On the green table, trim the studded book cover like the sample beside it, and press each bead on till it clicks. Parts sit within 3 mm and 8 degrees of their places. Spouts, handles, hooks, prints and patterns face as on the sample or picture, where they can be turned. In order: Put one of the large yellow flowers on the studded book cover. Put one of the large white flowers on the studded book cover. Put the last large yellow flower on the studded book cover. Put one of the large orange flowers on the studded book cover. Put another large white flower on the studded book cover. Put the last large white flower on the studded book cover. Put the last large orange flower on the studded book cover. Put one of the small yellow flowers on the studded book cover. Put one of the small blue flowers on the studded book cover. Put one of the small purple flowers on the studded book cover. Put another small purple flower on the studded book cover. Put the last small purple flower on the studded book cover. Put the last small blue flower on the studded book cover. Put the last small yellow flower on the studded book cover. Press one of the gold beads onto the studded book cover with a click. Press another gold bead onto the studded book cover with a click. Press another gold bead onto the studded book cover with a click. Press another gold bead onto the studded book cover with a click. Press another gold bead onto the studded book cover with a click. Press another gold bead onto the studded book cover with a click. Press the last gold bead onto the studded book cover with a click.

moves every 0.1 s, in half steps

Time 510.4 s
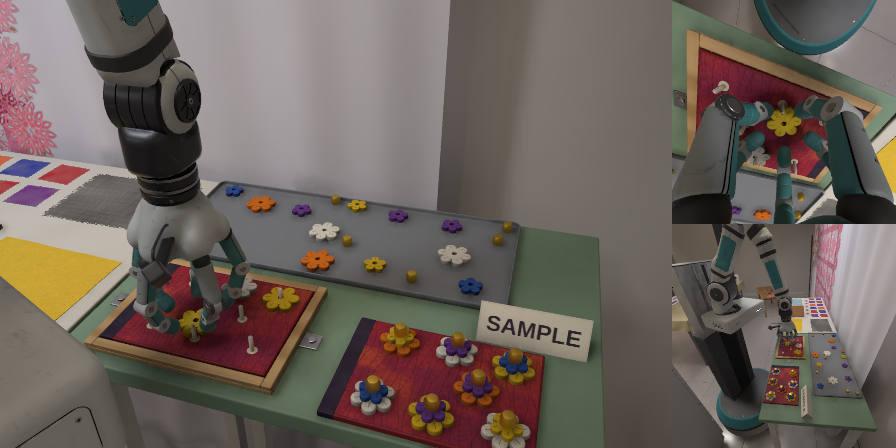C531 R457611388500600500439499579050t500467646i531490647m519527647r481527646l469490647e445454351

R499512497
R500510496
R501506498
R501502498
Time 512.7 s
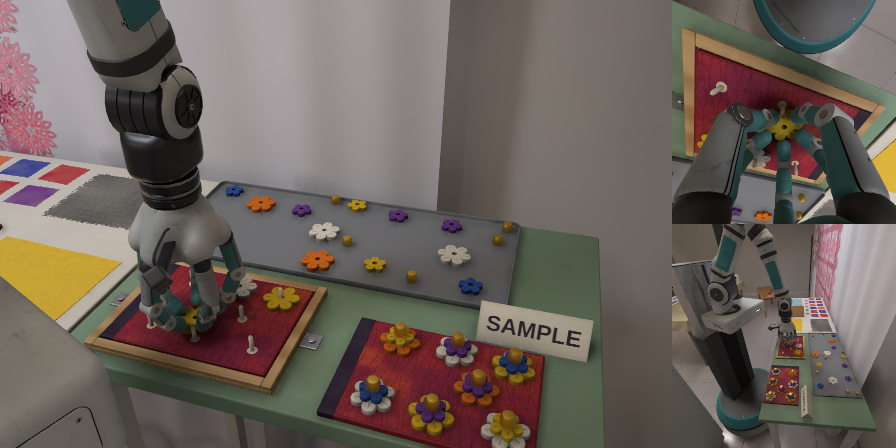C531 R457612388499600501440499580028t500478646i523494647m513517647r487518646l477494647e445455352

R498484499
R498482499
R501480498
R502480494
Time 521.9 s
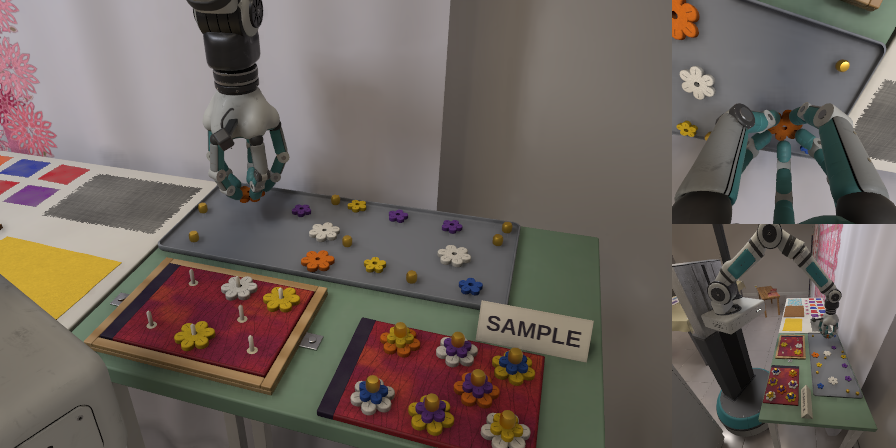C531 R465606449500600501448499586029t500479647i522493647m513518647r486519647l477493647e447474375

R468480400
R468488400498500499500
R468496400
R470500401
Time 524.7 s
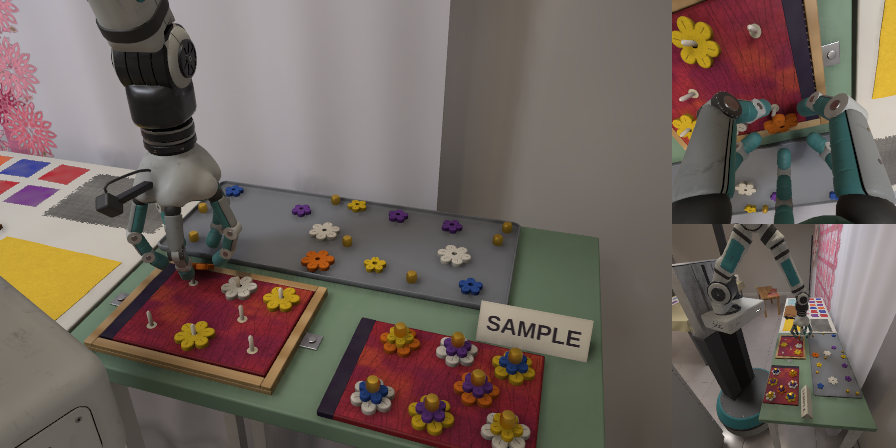C531 R452610413500600500497500600058t500463647i535489647m522530646r478530647l465489647e441460361

R501520498
R499514497
R496508498
R494504500
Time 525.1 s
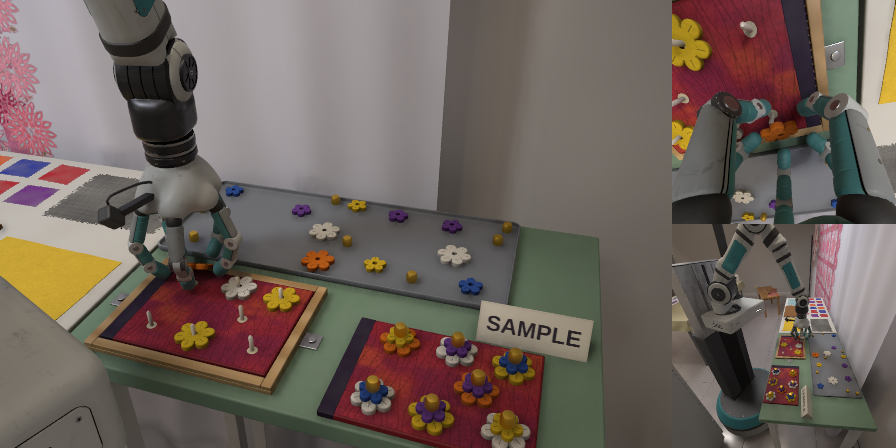C531 R451614413500600500496500600058t500463647i535489647m522530646r478530647l465489647e441462364

R489500500
R485498500
R483498499
R483498499
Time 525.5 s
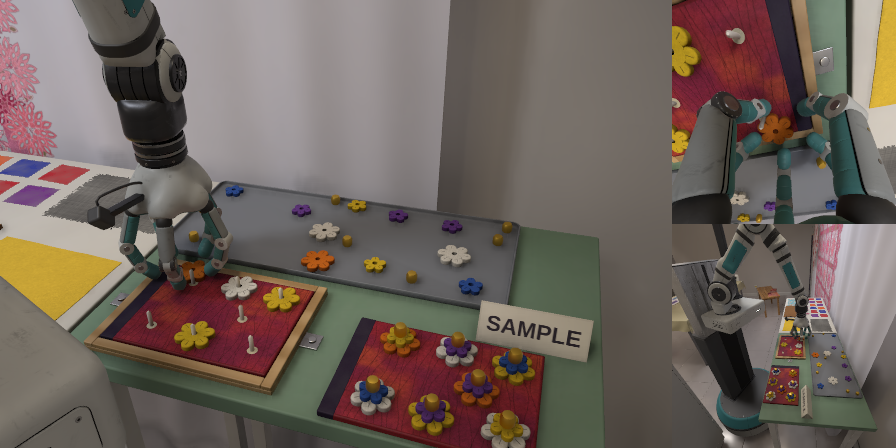C531 R448614414500600500496500600058t500463647i535489647m522530646r478530647l465489647e440462365

R486498498
R489498500
R492498499
R494498498
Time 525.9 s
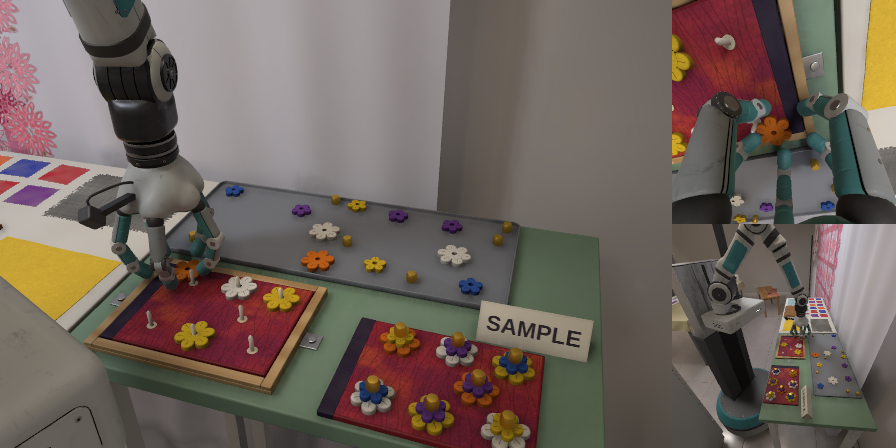C531 R445614414500600500496500600058t500463647i535489647m522530646r478530647l465489647e438462365

R499494497
R503490497
R505486498
R505486498
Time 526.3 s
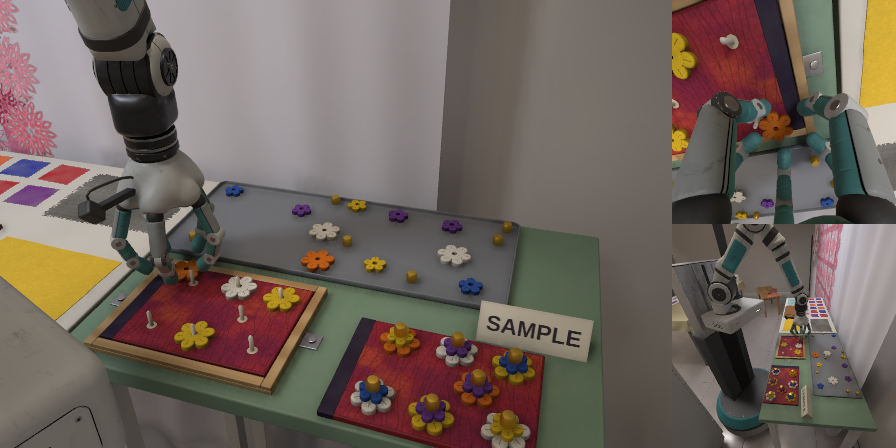C531 R446612414500600500496500600058t500463647i535489647m522530646r478530647l465489647e438461364

R503490497
hold
hold
R506500496502514501500t500502500i499500500m500499500r501499500l501500500
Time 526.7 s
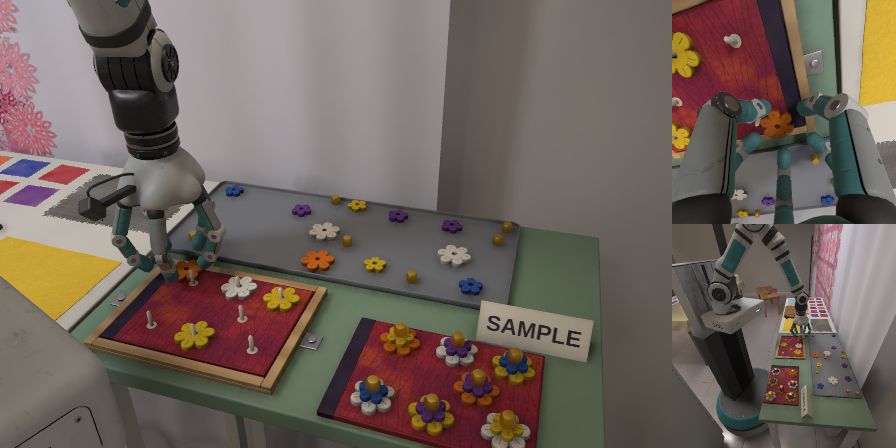C531 R446611414500600500498500600058t500463647i535489647m522530646r478530647l465489647e438461363

R511500494502528501500t500501500
R511500494502532501500t500504498i494502498m497496498r503495498l506501498
R508500497502530501500t500502500i499500500m499499500r501499500l501500500
R503506497501520498500t500501500i499500500r501499500l501500500
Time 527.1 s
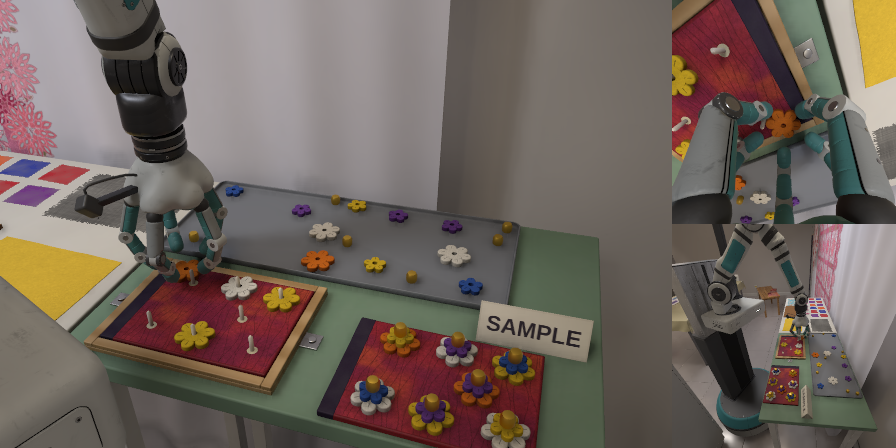C531 R448612413500600501520499598052t500466646i532490646m520528646r480527646l468489646e440461363

R501510498t500502499i497501499m498498499r502497499l503501499
R501508498t500500501i500500501m500500501r500500501l500500501
R501504498t500500501
Rt500499501i501500501l499500501
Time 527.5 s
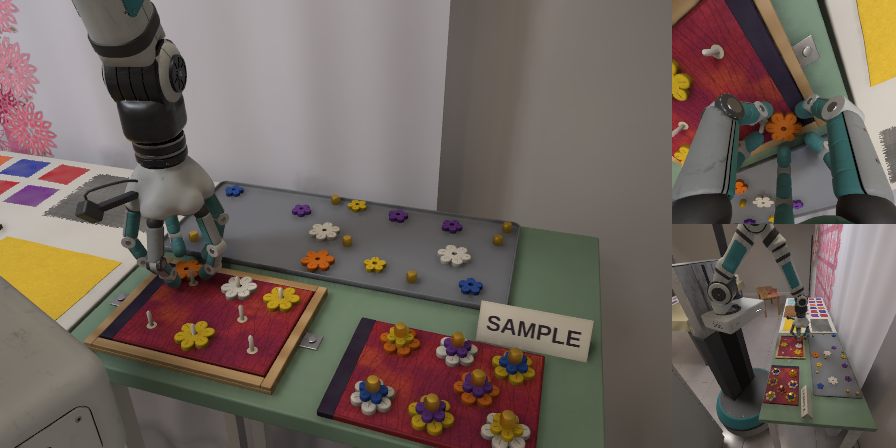C531 R449614414501600501522499598052t500466647i532489647m520528647r480527647l468489647e440462364

R499500497
Rt500503500i498501500m499498500r501498500l502501500
Rt500506500i494502500m497495500r504495500l506502500
Rt500509500i491503500m495493500r506492500l509503500
Rt500511500i489503500m494491500r507491500l511503500
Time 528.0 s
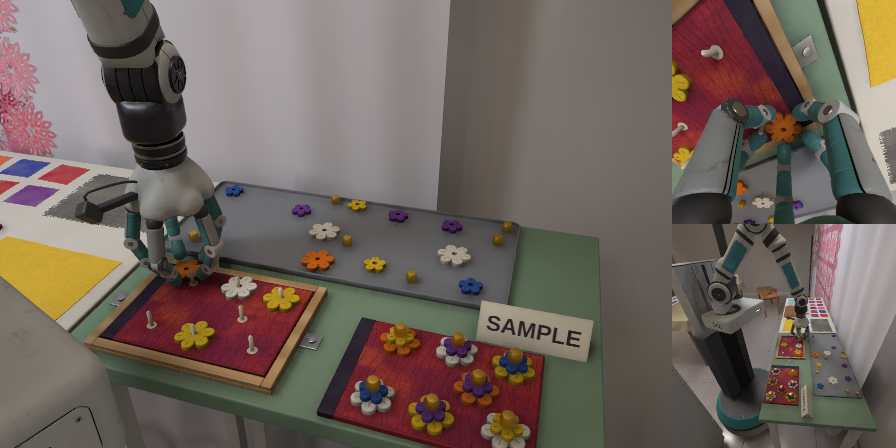C531 R448614414501600501521499598040t500473647i526492647m517523647r484522647l473491647e440462364

Rt500506500i494502500r504495500l506502500
Rt500501499i498501499m499498499r501498499l502501499
Rt500504497i494502496m496495496r504494496l506502496
hold
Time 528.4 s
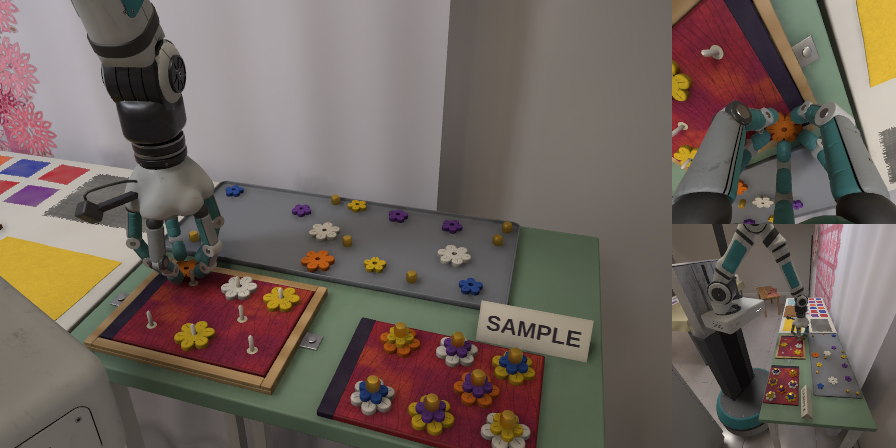C531 R448614414501600501521499598031t500477646i523493646m515520646r486518646l477493646e440462364

hold
Rm498497499
hold
hold
